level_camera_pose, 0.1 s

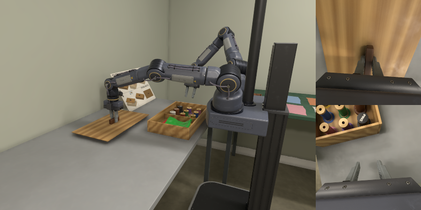R 243 421 1583, -23 91 -34, -83 0 56, 46. L -260 474 1208, 0 100 0, 90 0 -43, 18. Base. Camera 510, 0 30 95, 100 -1 0
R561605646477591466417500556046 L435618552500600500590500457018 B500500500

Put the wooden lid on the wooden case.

L435612551500600500590500457000
